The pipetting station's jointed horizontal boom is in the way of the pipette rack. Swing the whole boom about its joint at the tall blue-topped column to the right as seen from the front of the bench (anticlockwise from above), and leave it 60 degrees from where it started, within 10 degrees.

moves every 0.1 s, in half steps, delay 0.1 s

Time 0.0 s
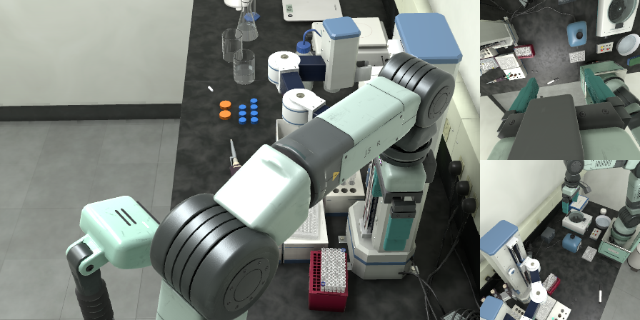C543 R549676406500600500500500400094e491627350

hold
R498504508503500499500
R493510519507498497500
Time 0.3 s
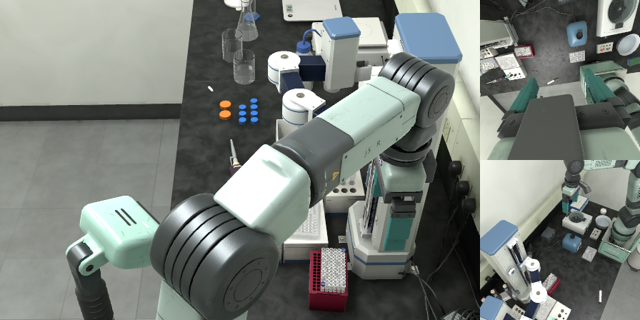C543 R549676406500600500500500400094e491627350

R483520541519496492500
R473532565529494487496
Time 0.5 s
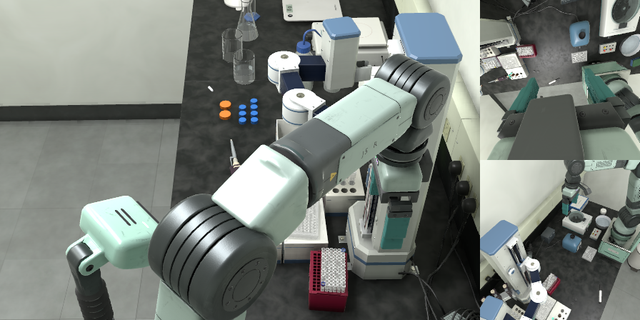C543 R549678408502600503501503400094e490627350

R467540583536496487500
R462544591539496489494
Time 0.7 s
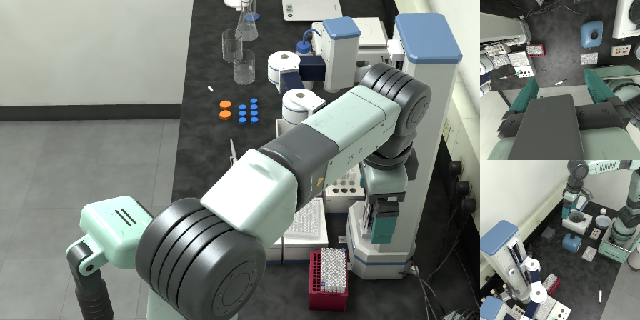C543 R545681416506599515504514401093e487626348

R462542591539498489500
R461544593539502489500
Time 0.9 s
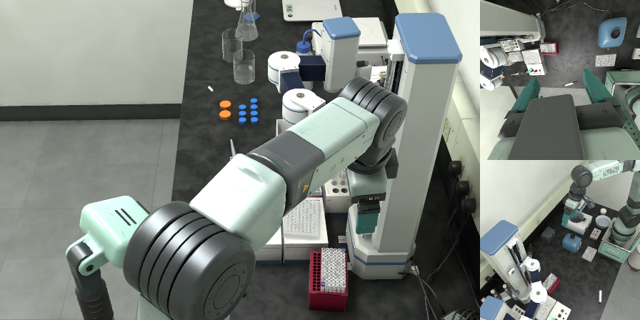C543 R542686425510596528506528404088e485626346

R461544596540504491500
R462542594542506492497
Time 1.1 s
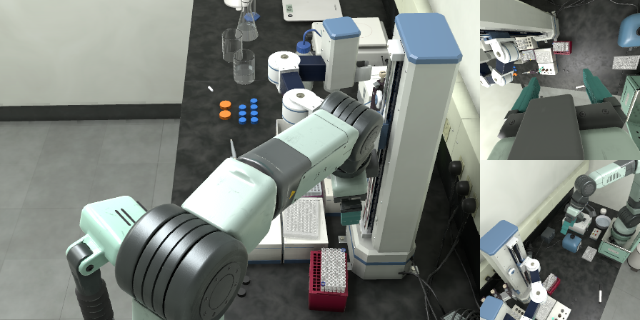C543 R539689432513592537506537407088e483626345

R462542594542506492500
R465540591541508494500
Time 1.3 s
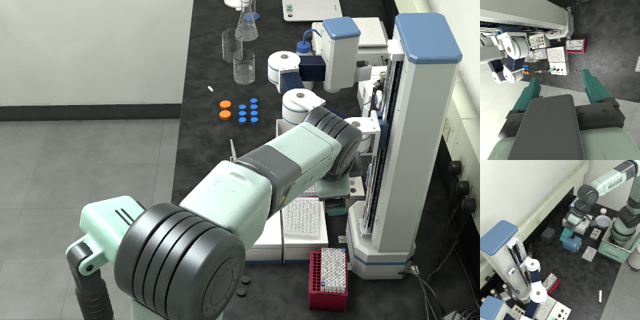C543 R534695444517583553505553415085e483626346

R467538590540512496500
R471536588540514496496
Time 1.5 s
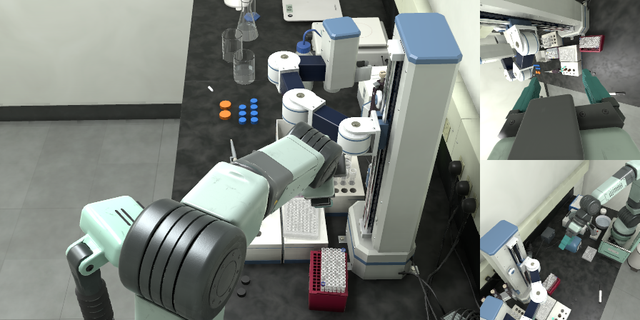C543 R531699454520575563504564423085e483626348

R475532585538514495500
R479528578538516495500
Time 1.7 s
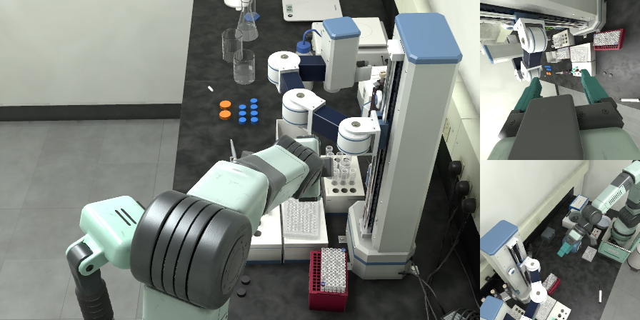C543 R529702461524568570502571430081e485627352

R483526576538518495500
R488524570538520495497
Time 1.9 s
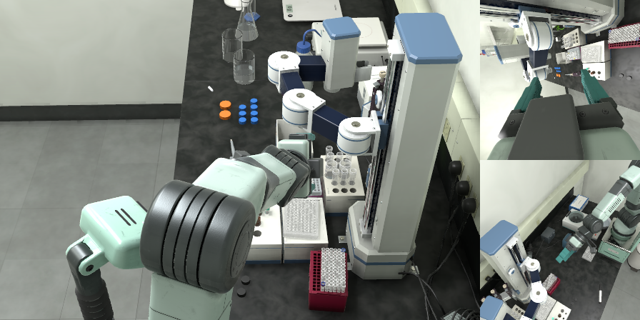C543 R526705470530555578499582442081e486628358

R496518561536522494500e519528570
R499516556535524493500e519532570
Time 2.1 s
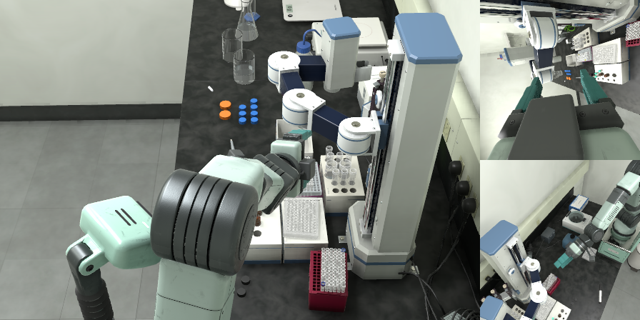C543 R526707476535547581497587450078e488631365

R506510548533524492500
R507508544532524493500
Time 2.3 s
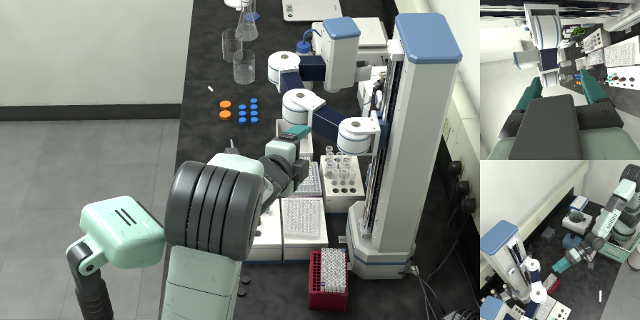C543 R526709483545534583496593464078e490634372

R512504538532524493500
R514502534533524492500
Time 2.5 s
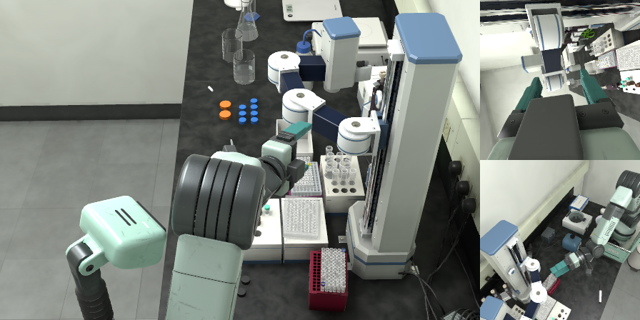C543 R527710487552523582495597475078e491638379

R517498526529524490500
R518498520526522492500
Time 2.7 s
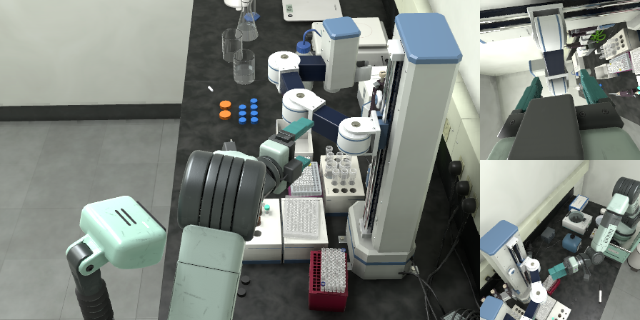C543 R528710490560513579497599487078e491642386

R514496515520518493500
R511498509514512497500
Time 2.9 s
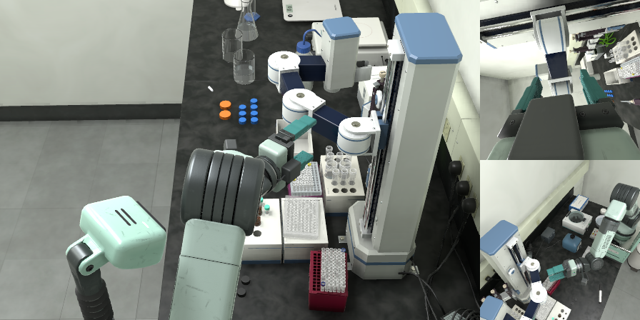C543 R529710492565506576498600493078e491646391

R504498505508506498500
hold
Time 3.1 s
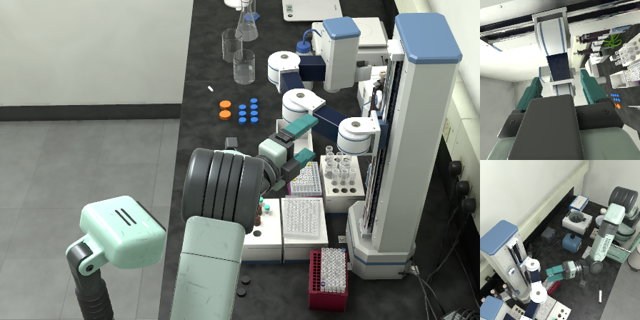C543 R531709493569501573500600499078e491649394

hold
R502500501
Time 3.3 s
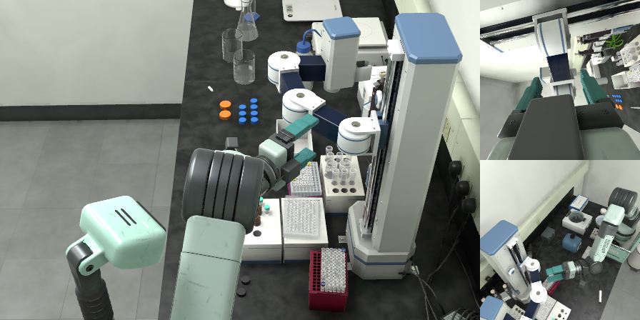C543 R531709493569500572500600500078e491649395

R511500509
R524500519
R541500534
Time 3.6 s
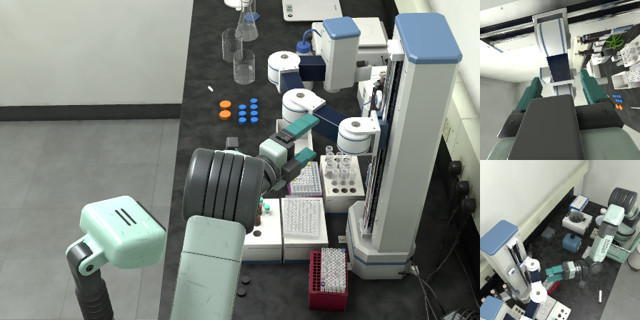C543 R531709493569500573500600500078e491650395

R549500546
R551500551
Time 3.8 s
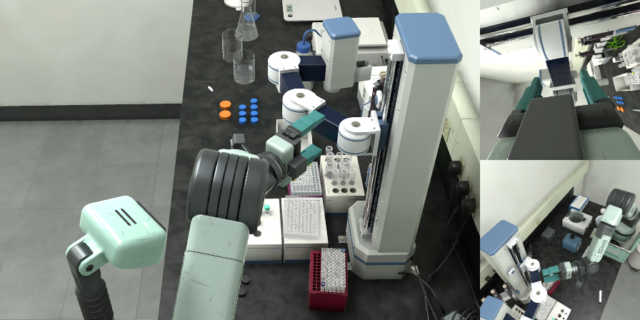C543 R536709497569500572500600500078e493651397

R544500547
R532500536
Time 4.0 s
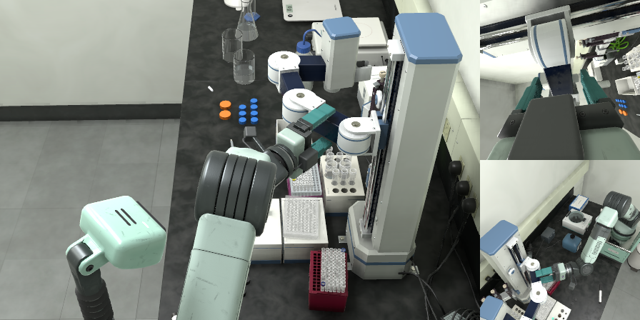C543 R541709502569500572500600500078e496655399

R522500522
R510500511
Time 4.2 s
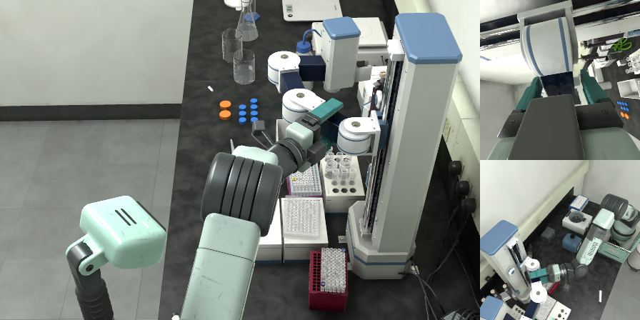C543 R545709506569500572500600500078e497657401

hold
hold
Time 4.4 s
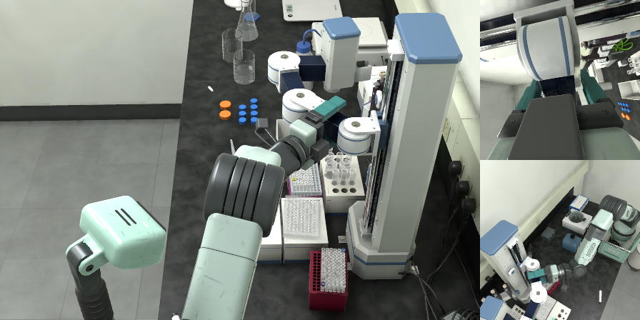C543 R546709507569500572500600500078e498658402

R500500500498500499460
R500500500498500499460
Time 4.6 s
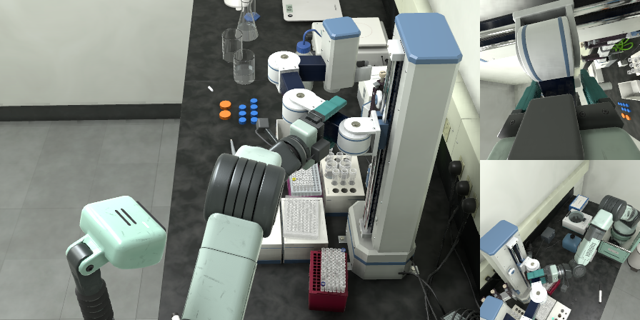C543 R546709507569500572500600500078e498658402

R500498500500500500460
hold
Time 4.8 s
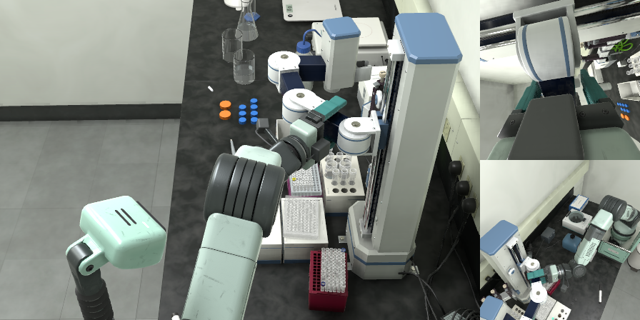C543 R546709507569500572500600499078e498658402

R498500499500500500460
R498500499500500500460
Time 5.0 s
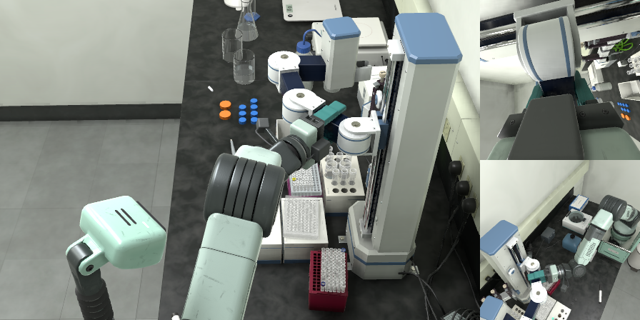C543 R546709507569500572500600500051e498658402

R498500499500500500490
R500500500500500500490
R500500500500500500490
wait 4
R498500499500496500500
R497500498500494500500
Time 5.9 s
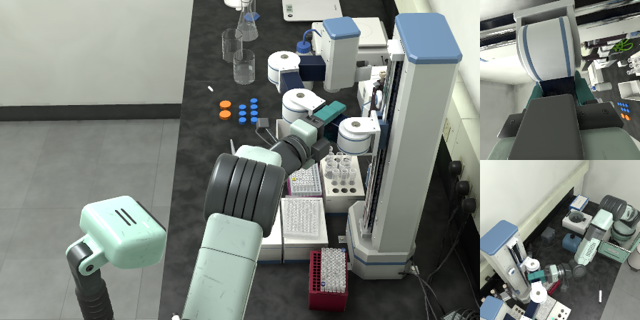C543 R546709507569500572500600500051e498658402

R493500496500486500500
R489500496500482500500
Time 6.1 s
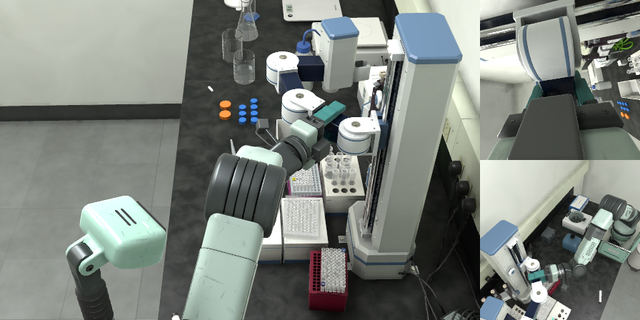C543 R546709507567500574500600500051e498658401

R486500492500474500500
R483500490500470500500
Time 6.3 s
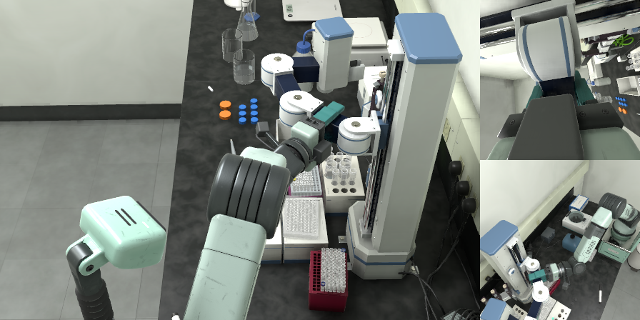C543 R545709507562500578500600500051e500656399

R482500487500466500500
R483500485500466500500
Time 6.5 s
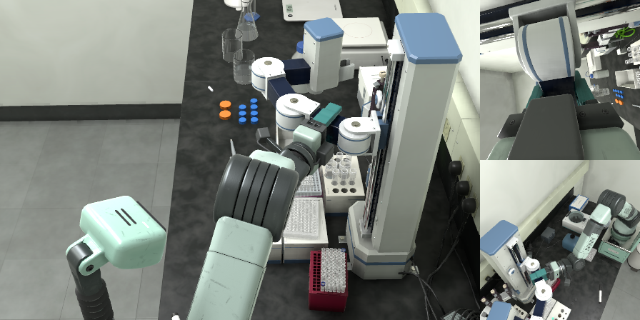C543 R543709506553500585500600500051e503655396

R486500485500468500500e528488472
R486500485500468500500
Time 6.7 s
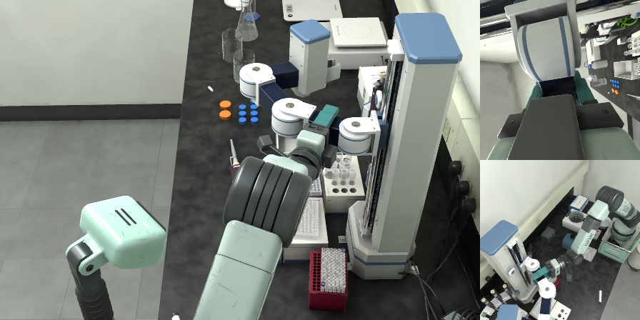C543 R542709505544500590500600500051e506653393

R487500483500468500500
R488500481500468500500
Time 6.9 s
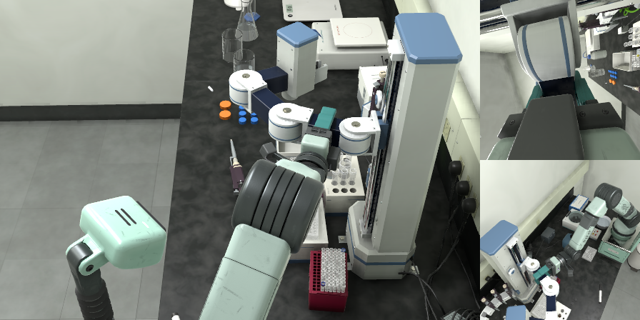C543 R540709503529500596500600500051e510652390

R488500481500468500500
R491500480500470500500
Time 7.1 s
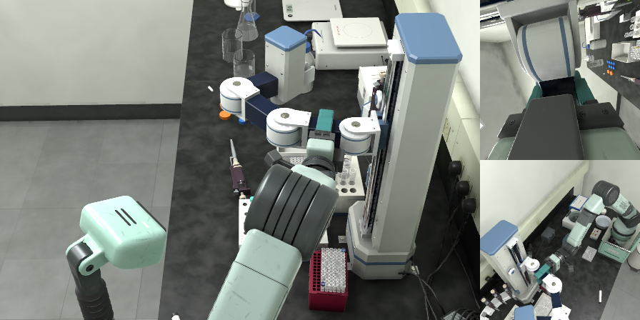C543 R539709502520500598500600500051e514652387

R492500479500470500500
R492500479500470500500
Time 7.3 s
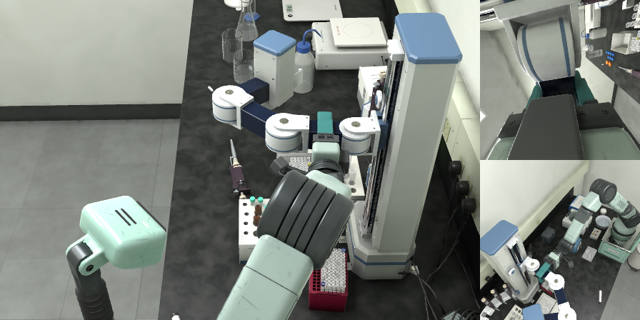C543 R537709500505500600500600500051e518653384

R493500480500472500500
R495500481500474500500
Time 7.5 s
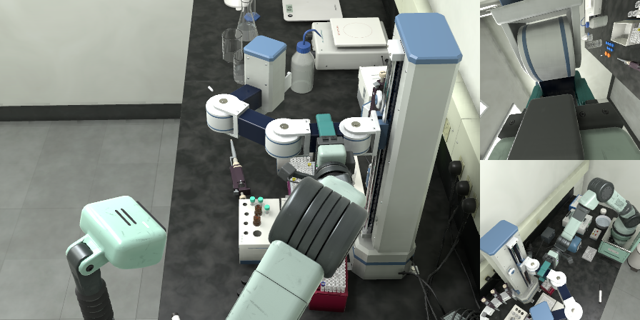C543 R536709499496500600500600500051e522654382

R497500482500478500500
R499500486500482500500
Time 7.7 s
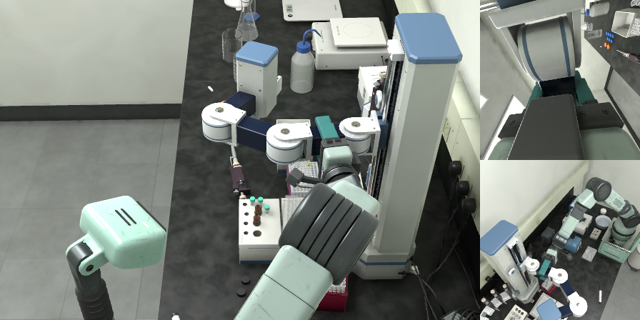C543 R536709497482500598500600500051e525655381

R500500488500486500500
R502500489500490500500
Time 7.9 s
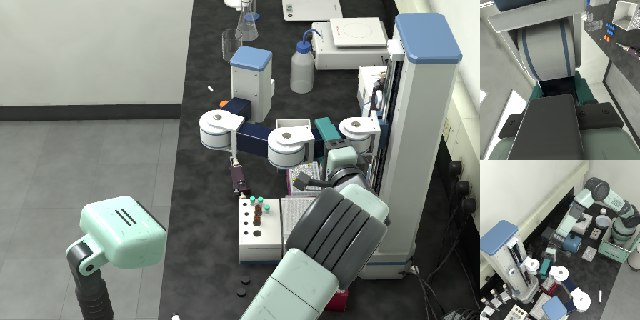C543 R535709495476500597500600500051e527657380

R501500491500496500500
R501500494500498500500
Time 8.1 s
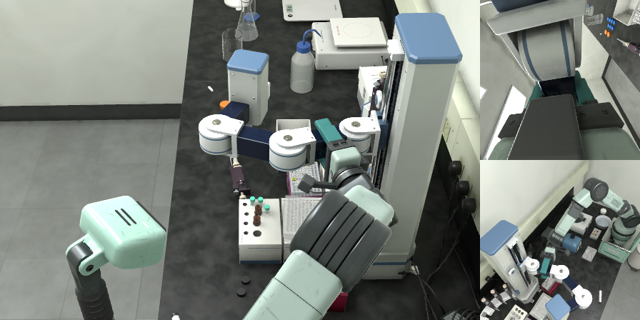C543 R535709495471500596500600500051e528657380

hold
hold
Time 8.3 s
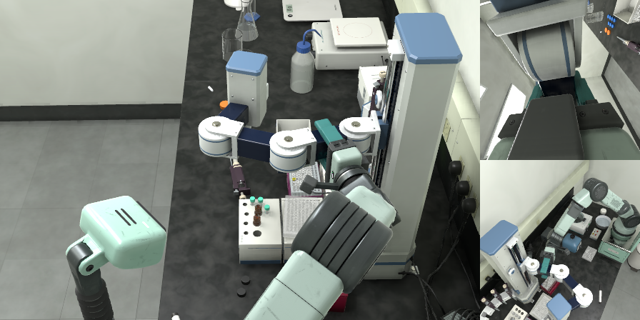C543 R535709494469500595500600500051e528658380

R502500497500502500519
hold
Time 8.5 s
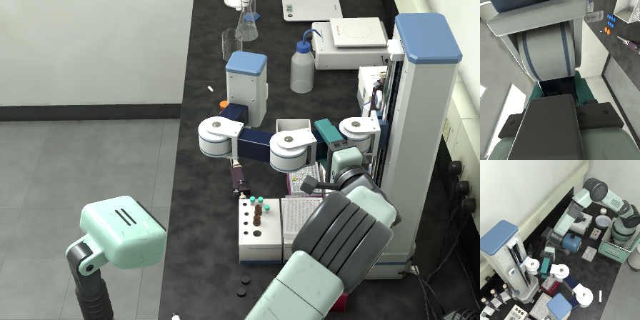C543 R535709494468500595500600500051e528658380

hold
R501500498
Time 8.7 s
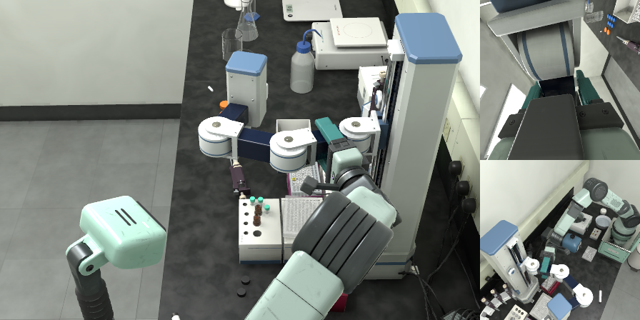C543 R535709494469500595500600500069e528658380

R502500497500500500524
R505500484e496492495
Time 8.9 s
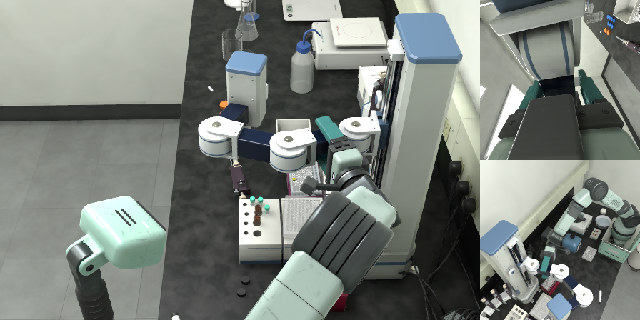C543 R535709493469500595500600500077e528657380

R512500465
R520500440
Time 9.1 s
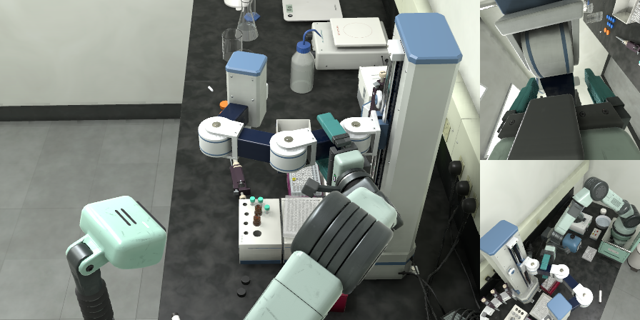C543 R536709492469500595500600500094e528657379

R531500416
R531498405
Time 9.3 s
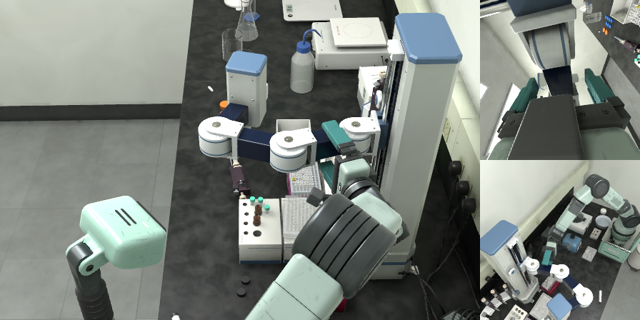C543 R538709484469500595500600500094e528655376

R531500405
R524500426
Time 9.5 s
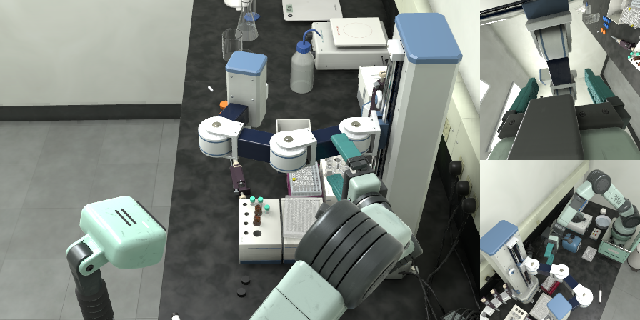C543 R541709477469500595500600500094e529652371

R518500450
R508500475
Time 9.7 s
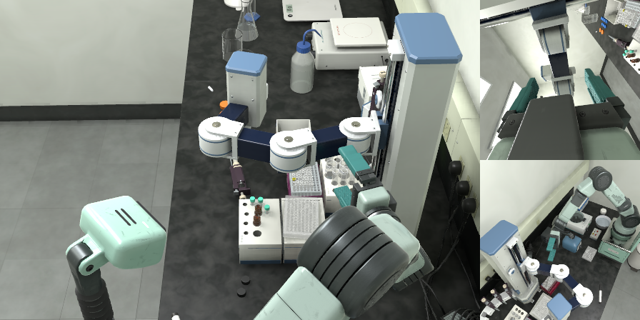C543 R543709468469500595500600500094e529650366

hold
hold
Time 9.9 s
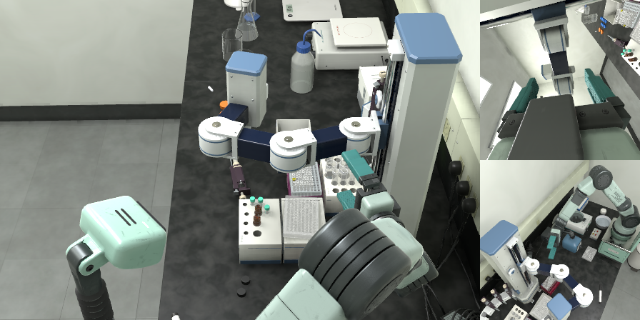C543 R544709465469500595500600500094e529649365

hold
hold
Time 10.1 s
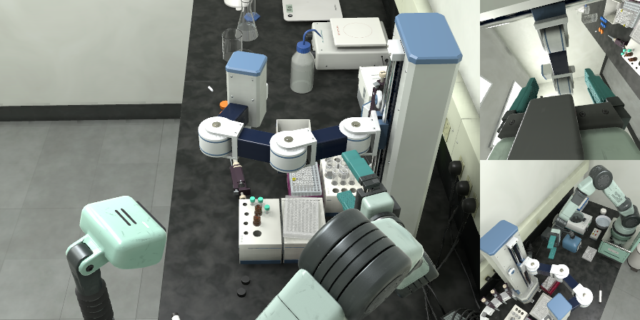C543 R544709465469500595500600500094e530649364

hold
hold
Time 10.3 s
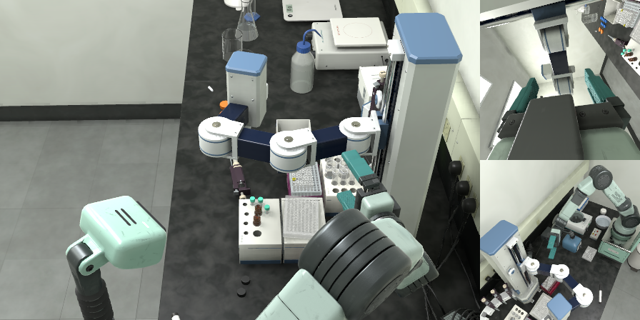C543 R544709465469500595500600500094e530649365

hold
hold
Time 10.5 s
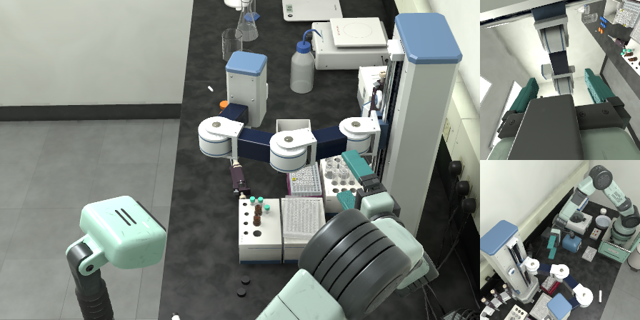C543 R544709465469500595500600500094e530649365

hold
hold
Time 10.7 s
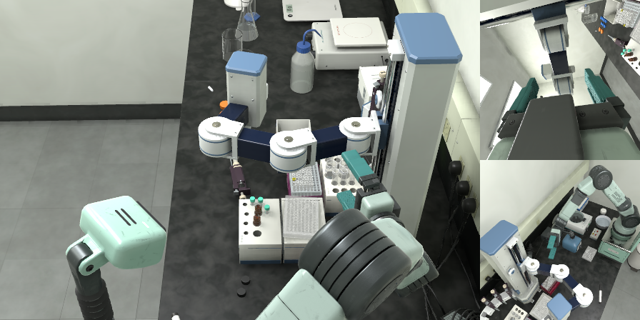C543 R544709465469500595500600500094e530649365

done
